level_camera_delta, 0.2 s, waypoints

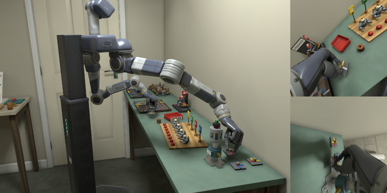R 382 514 987, -31 88 -36, 76 0 -65, 2, tips 15 35 124, 16 59 125, 7 44 69, -10 40 61, -20 39 55. L 38 513 1569, 0 100 0, -100 0 -2, 2, tips 15 -34 125, 16 -58 126, 7 -44 66, -10 -40 59, -21 -40 54. Base. Camera 566, -1 25 97, 100 2 0

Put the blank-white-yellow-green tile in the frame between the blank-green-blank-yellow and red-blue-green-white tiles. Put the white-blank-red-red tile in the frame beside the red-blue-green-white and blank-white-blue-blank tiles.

R500500500500500500498t501507498i501494498m500500497r500501498l500501499 L500500500500500500498t501492498i501508498m500499498r500499499l500499499 B500500500
